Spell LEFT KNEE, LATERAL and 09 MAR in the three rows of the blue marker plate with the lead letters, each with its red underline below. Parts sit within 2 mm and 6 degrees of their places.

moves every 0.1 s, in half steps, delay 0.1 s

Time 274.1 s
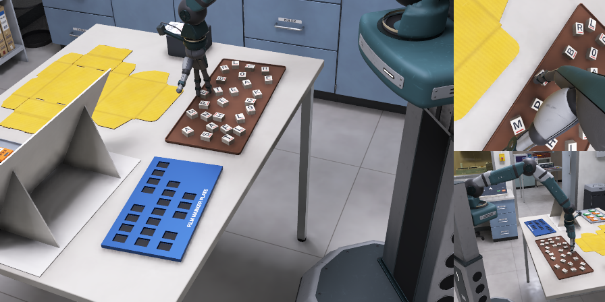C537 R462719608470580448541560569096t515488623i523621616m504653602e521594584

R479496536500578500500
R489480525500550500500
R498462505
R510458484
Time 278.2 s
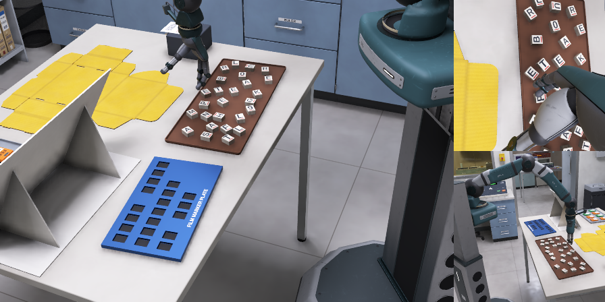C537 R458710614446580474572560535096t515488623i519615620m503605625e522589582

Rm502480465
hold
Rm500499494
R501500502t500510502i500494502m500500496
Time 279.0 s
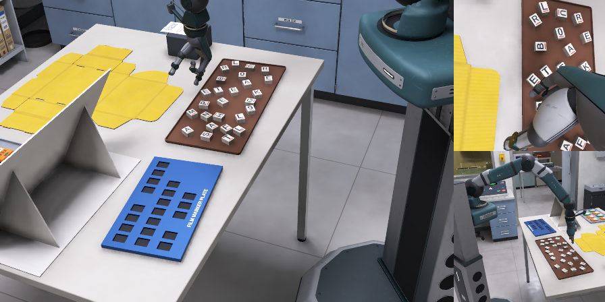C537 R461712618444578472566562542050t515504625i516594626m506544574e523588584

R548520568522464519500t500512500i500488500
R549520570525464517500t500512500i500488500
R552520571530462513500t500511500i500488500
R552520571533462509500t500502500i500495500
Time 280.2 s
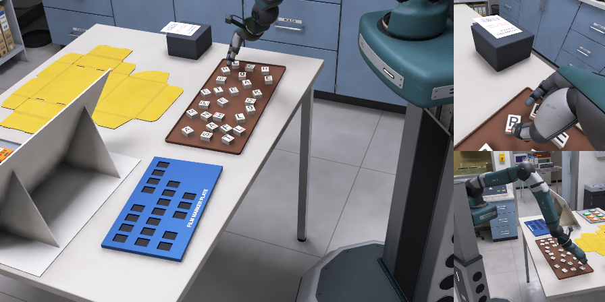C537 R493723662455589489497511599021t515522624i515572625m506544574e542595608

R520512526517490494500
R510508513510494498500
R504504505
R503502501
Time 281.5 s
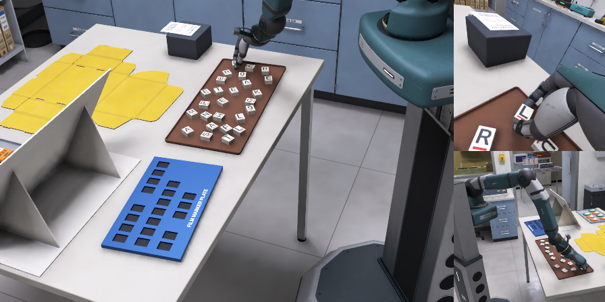C537 R497730668459591496490500600014t515527625i515568626m506544574e544603612

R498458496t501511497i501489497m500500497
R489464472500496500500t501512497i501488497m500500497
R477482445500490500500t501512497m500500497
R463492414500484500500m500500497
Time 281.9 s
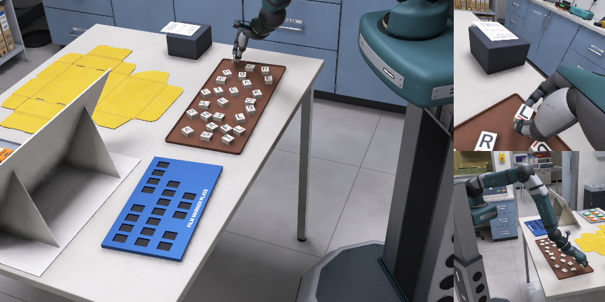C537 R496724667459591496490500599012t515528624i515566625m506544572e544597610

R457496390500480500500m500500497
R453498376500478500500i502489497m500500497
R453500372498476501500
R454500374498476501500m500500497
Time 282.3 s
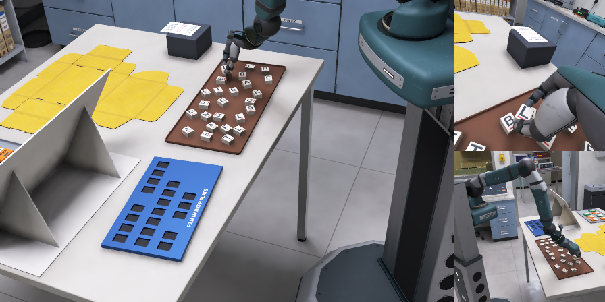C537 R488722643460591491476499597012t515528624i515566625m506544568e536592602

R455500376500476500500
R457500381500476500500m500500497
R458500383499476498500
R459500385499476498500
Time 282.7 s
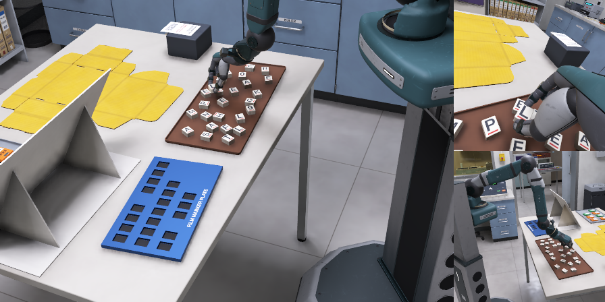C537 R480722620462591484461499592012t515528624i516566625m506544565e527590591

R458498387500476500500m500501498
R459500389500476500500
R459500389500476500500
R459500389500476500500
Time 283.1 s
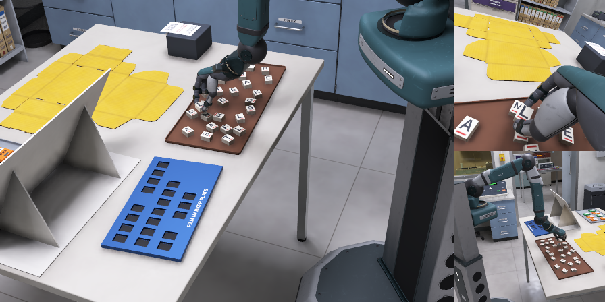C537 R470722593467591477442500582012t515528624i516566625m506545563e520589578

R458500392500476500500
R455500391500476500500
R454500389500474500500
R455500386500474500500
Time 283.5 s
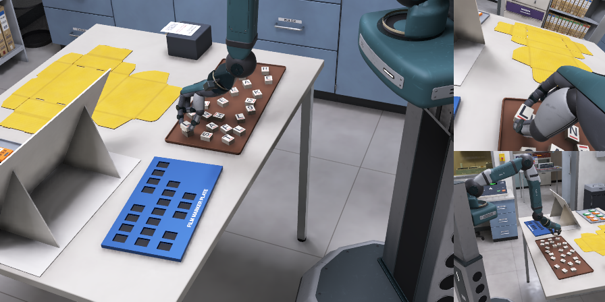C537 R462722570472591471428500569013t515528624i516566625m506545562e514589564

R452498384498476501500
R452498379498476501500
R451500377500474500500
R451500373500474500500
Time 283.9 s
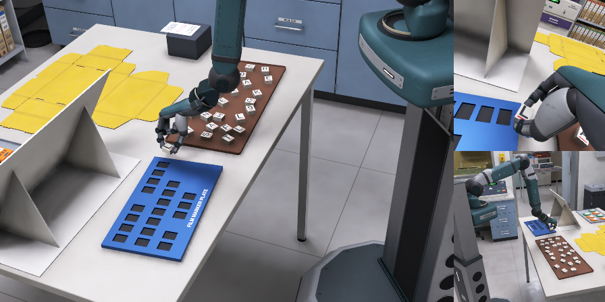C537 R452722545478591466416500555013t515528624i516566625m506545562e511590549

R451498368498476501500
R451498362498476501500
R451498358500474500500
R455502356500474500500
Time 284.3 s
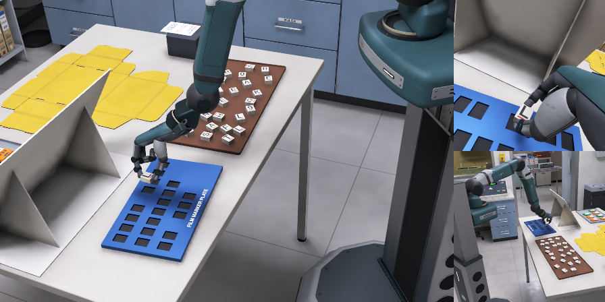C537 R441722517485591462407500538013t515528624i516566625m506545562e510594533

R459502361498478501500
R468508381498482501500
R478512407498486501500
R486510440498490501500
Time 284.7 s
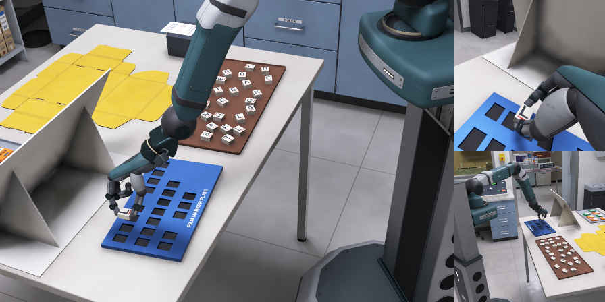C537 R432723488492591460402500522013t515528624i516566625m506545562e511602519

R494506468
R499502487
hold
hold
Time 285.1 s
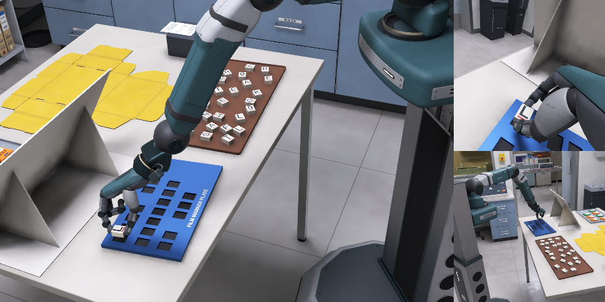C537 R431725480493591460402500517013t515528624i516566625m506545562e511606515

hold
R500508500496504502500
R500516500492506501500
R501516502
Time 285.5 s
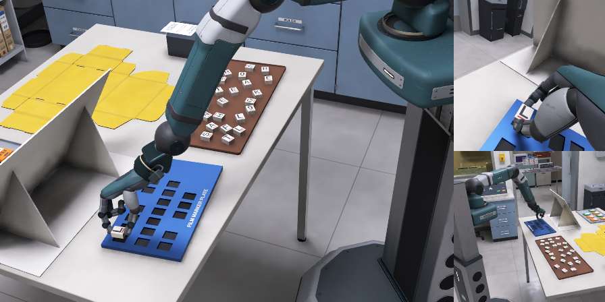C537 R431726479492590458402500519013t515528624i516566625m506545562e511607515

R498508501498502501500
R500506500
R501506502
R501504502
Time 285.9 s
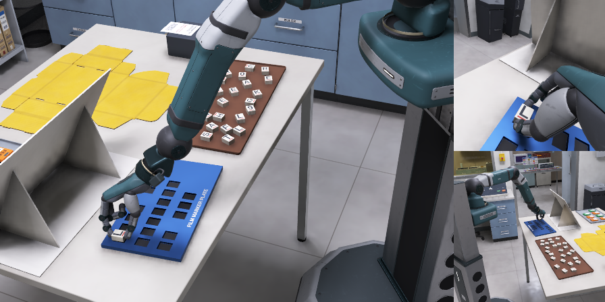C537 R431728479491590457402500521013t515528624i516566625m506545562e511609515

hold
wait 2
Rt501509498i501491498
Rt500503499i500497499
Rt500499500i500501500
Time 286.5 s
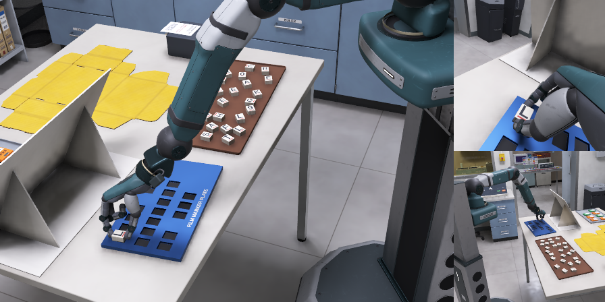C537 R431728479491590457402500521013t515528624i515566625m506545562e511610515

Rt500497500i500503500
Rt500496500i500503500
Rt500497500
hold
